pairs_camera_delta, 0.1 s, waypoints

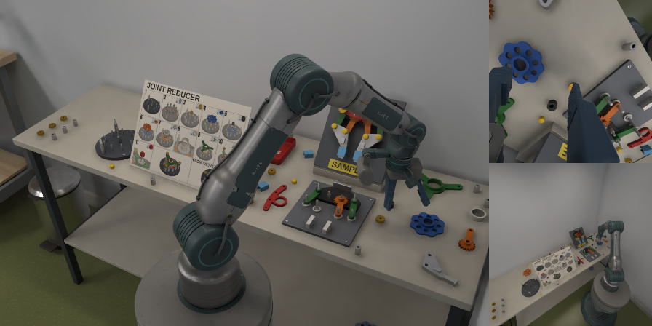R 411 116 1472, 0 81 58, -100 0 1, 86. Base. Camera 1911, -5 -81 -59

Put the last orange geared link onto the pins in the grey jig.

position x=+33 y=+2 z=-5 rotation rx=+1.0 ry=+14.2 rz=+9.8 | base forward=+0 left=+1 turn_left=+0.0
